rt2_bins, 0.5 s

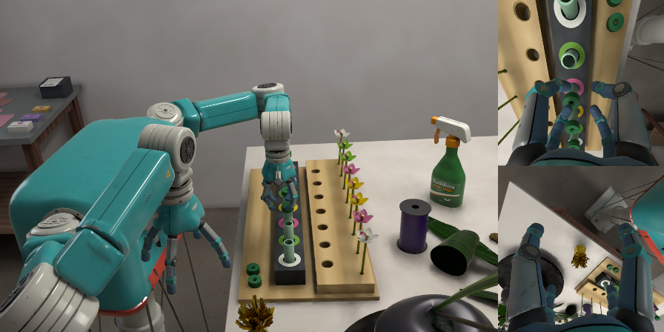R 270 -260 310, 0 0 -100, 0 100 0, 126, tips 0 -73 123, 72 0 123, 0 72 123, -72 0 123. L 358 188 145, 0 0 -100, -59 -81 0, 43, tips 0 28 123, 28 0 123, 0 -28 123, -28 0 123. Base. Camera 562 -931 869, -21 85 -47, 98 20 -7

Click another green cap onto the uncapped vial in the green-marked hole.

0 128 128 128 128 128 128 0 128 128 128 128 128 128 128 128 128 128 128 128 93 50 117 128 128 128 167 128 128 128 128 128 128 128 128 128 128 128 128 128 128 128
